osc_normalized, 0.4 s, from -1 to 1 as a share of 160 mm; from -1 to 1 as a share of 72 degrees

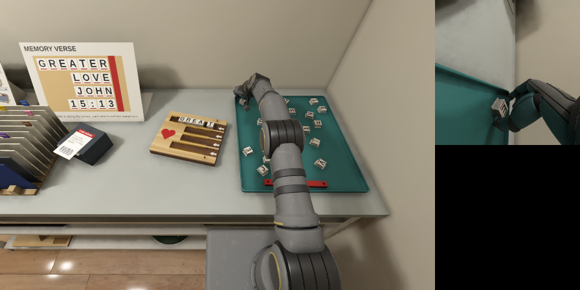R 741 40 22, 33 -31 -89, 69 73 0, 21, tips 13 16 105, 13 63 105, 5 37 62. Base. Head 0 53. Camera 15 159 633, 61 0 -80, 0 -100 0

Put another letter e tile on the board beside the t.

[-0.002, 0.000, -0.001, 0.000, 0.000, 0.000, 0.62, 0.000, 0.035, 0.000, 0.000, -0.032, 0.000, 0.000, 0.000, 0.000, 0.000, 0.000, 0.000, 0.000, 0.000]
